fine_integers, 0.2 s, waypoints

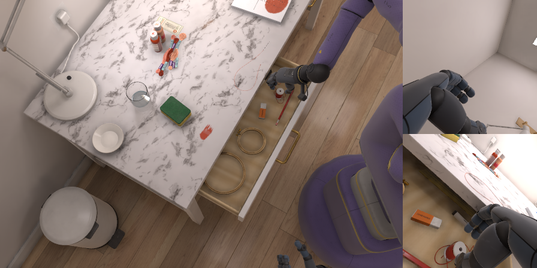R 324 -467 711, 0 0 -100, 71 -71 0, 37, tips 16 14 105, 26 67 107, 7 67 107. L 511 89 942, 24 -89 38, -83 -39 -38, 45, tips 16 -10 106, 26 -70 107, 7 -70 107. Camera 675 90 1976, -2 -34 -94, -97 25 -7
32437,-46691,71079,-29017,-12014,-78,3721,1649,1390,10547,2632,6671,10660,718,6671,10660,51118,8852,94245,9290,-10945,19497,4476,1645,-996,10579,2632,-7032,10658,718,-7032,10658

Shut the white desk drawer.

32372,-46744,73512,-29005,-12006,-57,3738,1644,1394,10541,2632,6708,10658,718,6664,10664,51122,8855,94243,9289,-10940,19498,4441,1682,-970,10594,2632,-7054,10670,718,-7076,10669
